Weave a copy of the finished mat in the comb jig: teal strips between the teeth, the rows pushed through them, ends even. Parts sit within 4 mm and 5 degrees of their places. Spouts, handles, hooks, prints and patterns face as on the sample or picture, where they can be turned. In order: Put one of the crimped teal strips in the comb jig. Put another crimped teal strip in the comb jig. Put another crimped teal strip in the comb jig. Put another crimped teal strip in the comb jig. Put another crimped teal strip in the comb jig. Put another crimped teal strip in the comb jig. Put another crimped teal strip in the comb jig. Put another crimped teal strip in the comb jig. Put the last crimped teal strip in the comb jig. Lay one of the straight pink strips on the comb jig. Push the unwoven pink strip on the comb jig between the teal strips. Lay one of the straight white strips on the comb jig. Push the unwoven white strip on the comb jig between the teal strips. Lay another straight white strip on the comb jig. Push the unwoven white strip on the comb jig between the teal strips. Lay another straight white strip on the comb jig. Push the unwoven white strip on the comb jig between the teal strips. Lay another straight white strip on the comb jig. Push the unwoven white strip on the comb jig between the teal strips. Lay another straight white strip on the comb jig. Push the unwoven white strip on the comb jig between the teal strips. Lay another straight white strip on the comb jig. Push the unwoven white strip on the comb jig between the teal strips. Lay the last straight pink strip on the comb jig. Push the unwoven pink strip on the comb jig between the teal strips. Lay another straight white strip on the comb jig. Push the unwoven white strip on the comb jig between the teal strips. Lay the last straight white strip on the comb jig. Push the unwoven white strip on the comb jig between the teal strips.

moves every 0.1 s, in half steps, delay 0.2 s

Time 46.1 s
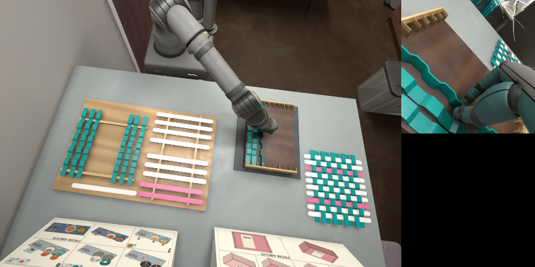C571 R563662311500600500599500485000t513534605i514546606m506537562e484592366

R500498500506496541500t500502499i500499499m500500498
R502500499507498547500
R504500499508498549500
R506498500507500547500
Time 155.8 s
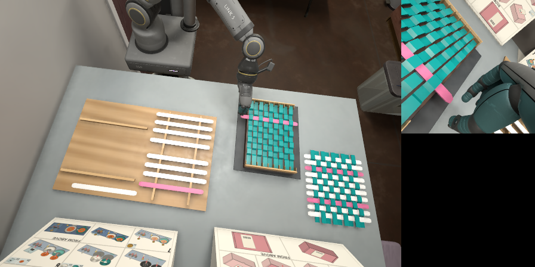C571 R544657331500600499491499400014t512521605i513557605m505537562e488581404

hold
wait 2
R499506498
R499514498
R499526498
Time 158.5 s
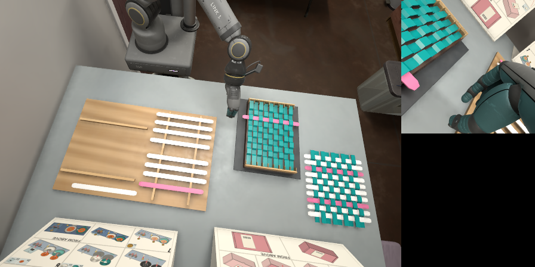C571 R531655326500600500492500400012t512522605i513557605m505537562e481576404

R353502411500506500500
R357508412
R371518422500504500500
R391528433500504500500
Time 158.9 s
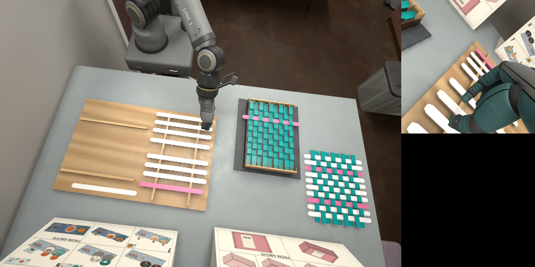C571 R512653314500600500490500401012t512522605i513557605m505537562e473574401

R423532454
R453532472
R476524488
hold
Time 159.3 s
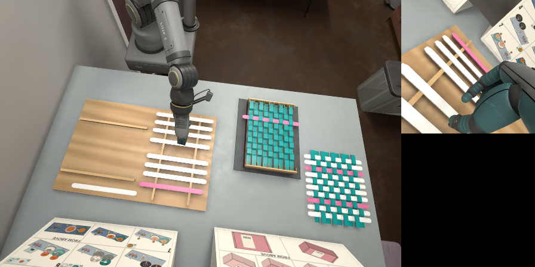C571 R492657301500600500487500401012t512522605i513557605m505537562e470576395

hold
hold
hold
R498508500
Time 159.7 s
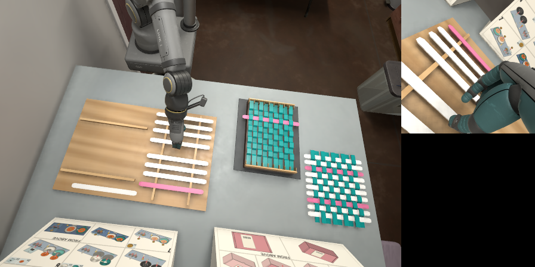C571 R489660299500600500487500401012t512522605i513557605m505537562e470577393

R499516498
R499528498
R499534498
R498532500
R498526500
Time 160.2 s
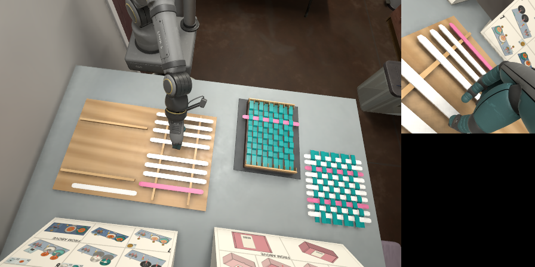C571 R489662299500600500487500401012t512522605i513557605m505537562e471577392

hold
hold
hold
Rt500504500i500498500
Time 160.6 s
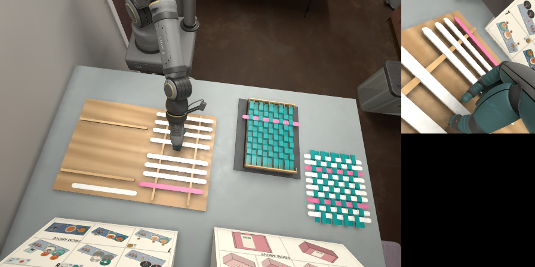C571 R489666299500600500487500401012t512522605i513557605m505537562e473579390

Rt500506500i500496500
Rt500506500i500496500
Rt500506500i500495500
Rt500506500i500495500
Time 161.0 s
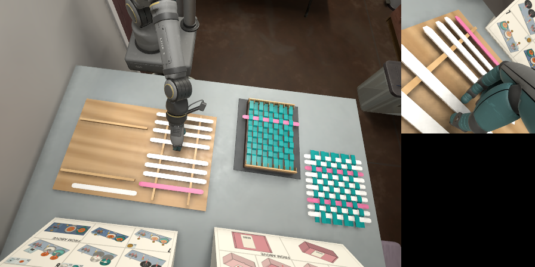C571 R489667299500600500487500401008t512526605i513555605m505537562e473579390

Rt500502499i500499499
Ri500499499
R500494500m500500499
R500486500
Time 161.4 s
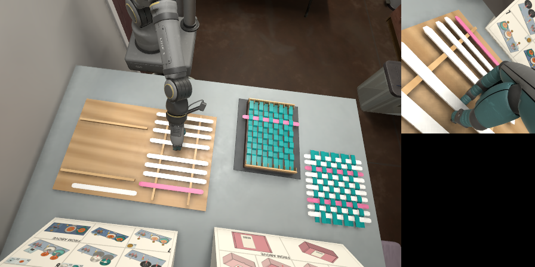C571 R489667299500600500487500401004t512528605i513553606m505537562e473579390

R500474500
R498466501
R498464501
R498468500
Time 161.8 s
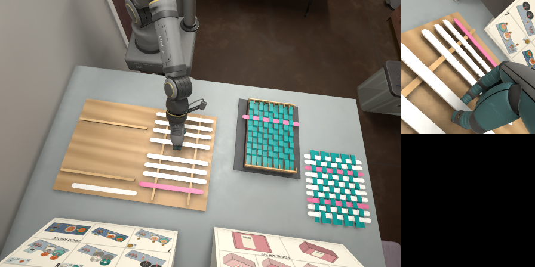C571 R489664299500600500487500401005t512528604i513553605m505537561e472578391

R498478500
hold
hold
hold
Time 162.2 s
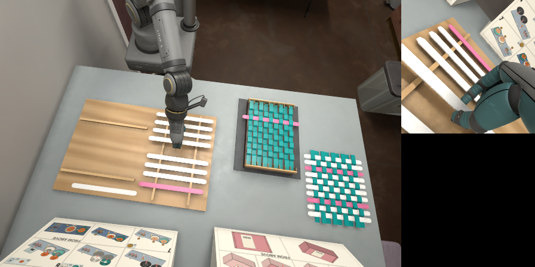C571 R489660299500600500487500401005t512528604i513553605m505537561e471577393

hold
R502486500
R512474503
R539464510498500500500
R570462518
